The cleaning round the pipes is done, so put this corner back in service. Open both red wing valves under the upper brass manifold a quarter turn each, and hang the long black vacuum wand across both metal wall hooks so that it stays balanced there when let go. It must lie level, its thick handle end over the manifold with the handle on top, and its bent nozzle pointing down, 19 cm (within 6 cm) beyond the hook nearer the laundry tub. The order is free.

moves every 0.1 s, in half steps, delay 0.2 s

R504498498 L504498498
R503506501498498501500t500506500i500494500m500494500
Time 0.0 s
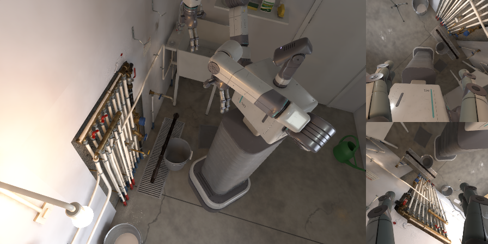C556 R516677487500600500549500413126t500425646i512574647m488574647e581651548 L547689408500600500451500587126t500575645i512426647m488426647e613649342

R501520502494494501500t500512500i500489500m500489500
R496544506487490504500t500511500i500489500m500489500
R491570509478486506500t500509499i500490499m500490499
R488590512473482509500t500507500i500489500m500489500
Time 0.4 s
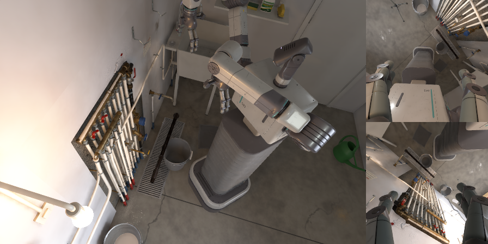C556 R515683487499600495552496415111t500435646i512564647m488564647e580655552 L547689408500600500451500587126t500575645i512426647m488426647e613649342

R486604513471482510500t500506500i500489500m500489500
R487614511472482511500t500506500i500488500m500488500e505618564
R486616509474482515500t500506500i500489500m500489500e533594549
R488616508475486517500t500507500i500489500m500489500
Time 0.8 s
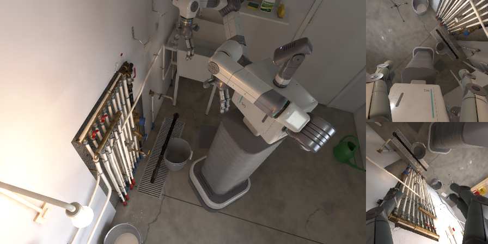C556 R512705490494596474564484425090t500443646i512551647m488551647e579679567 L547689409500600500451500587126t500575645i512426647m488426647e613649342

R490618512475488517500t500508500i500489500m500489500 L507496496
R489624514477492518500t500509500i500495500m500495500
R488626517483494519500t500509500i500495500m500495500
R486624518485496520500t500509500
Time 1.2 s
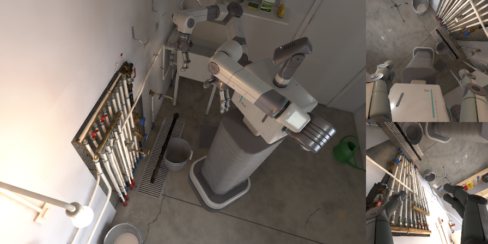C556 R508731491486589456573479435069t500452646i512539647m488539647e592691573 L548689408500600500451500587126t500575645i512426647m488426647e613649342

R488626517488498521500t500499500i500499500m500499500e538532506 L502498499
R490626516492502520500t500506499i500492499m500492499e525534506
R492624515496504520500t500504500i500499500m500499500
R494626516499504521500t500506499i500496499m500496499
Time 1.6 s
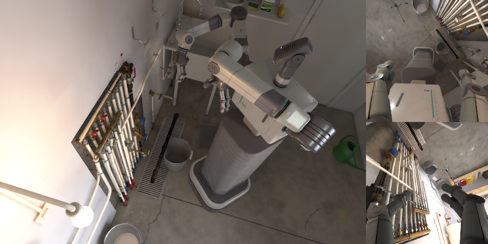C556 R504758495474581448577484438061t500458646i512536647m488536647e599697574 L547689408500600500451500587126t500575645i512426647m488426647e613649342

R496624515501504520500t500502500i500503500m500503500
R496622515504504518500e481530507
R498624514508506516500e468528507
R499624516512506516500e451520504
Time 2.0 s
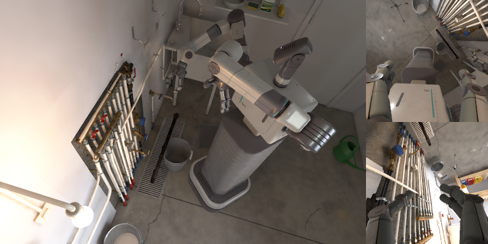C556 R502785498461576448577495436055t500463645i512535646m488535646e597702575 L548689408500600500451500587126t500575645i512426647m488426647e613649342

R502624517514506515500
R501606515515504513500
R502568513511502508500e404466480
R504532503e419464479 Le498496501
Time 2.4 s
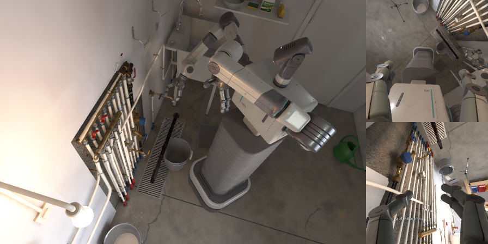C556 R502811502451576457574510434056t500463645i512536646m488536646e582705574 L548689408500600500451500587126t500575645i512426647m488426647e613649342

R504518498503502501500e439474481
R505522497503500501500e452490483
R504520500505500502500e468502489
R504518503505502502500e479508494
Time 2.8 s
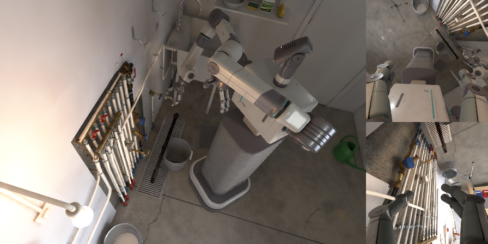C556 R502818502450576459574513434056t500463645i512536646m488536646e568699571 L547690408500600500451500587126t500575645i512426647m488426647e613649342

R504520503504502503500e479512494
R504520503504500503500e482512495
R504520503505500502500
R504518503
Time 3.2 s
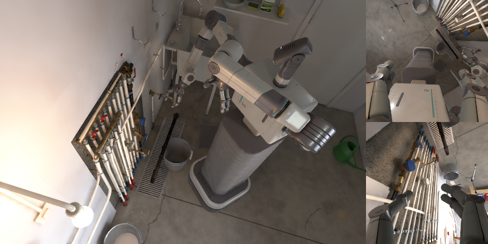C556 R502823503449577462573516434056t500463645i512536646m488536646e564701569 L548689408500600500451500587126t500575645i512426647m488426647e613649342

R504538503506502504500
R506580508516502506500
R511614513523500507500
R511624514528498507500
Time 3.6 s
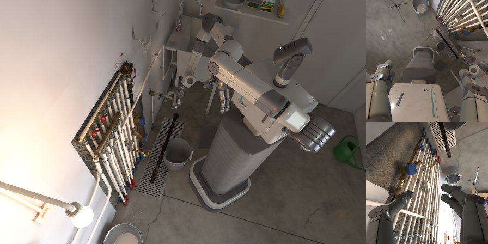C556 R502833504447578467572522434056t500463645i512536646m488536646e557708567 L548689408500600500451500587126t500575645i512426647m488426647e613649342

R513626514531498505500
R517624512532496502500
R518620514534494501500
R520624513535492499500e469602442
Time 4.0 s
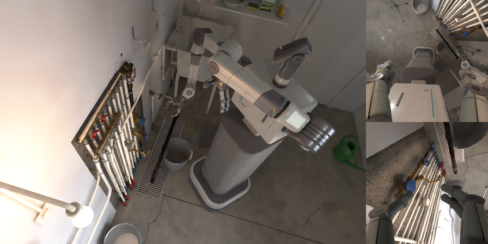C556 R504860508445581482573537442056t500463645i512536646m488536646e547729560 L547689408500600500451500587126t500575645i512426647m488426647e613649342

R520620513535492499500
R518620509536488496500
R523616511535488494500
R520600508530488494500
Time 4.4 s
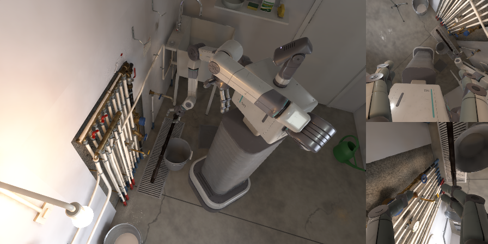C556 R508888511447584500577549459056t500463645i512536646m488536646e542751547 L547689408500600500451500587126t500575645i512426647m488426647e613649342

R517580507526490494500
R513556505520492495500e503548452
R508532503513496498500e499528467
hold
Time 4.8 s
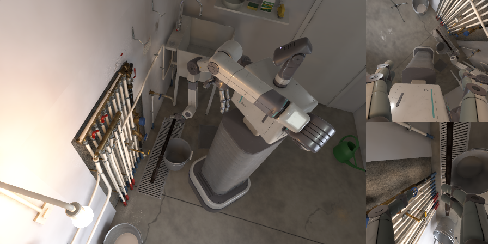C556 R511906513449585511582552475056t500463645i512536646m488536646e544766535 L547689408500600500451500587126t500575645i512426647m488426647e613649342

hold
hold
hold
hold
hold
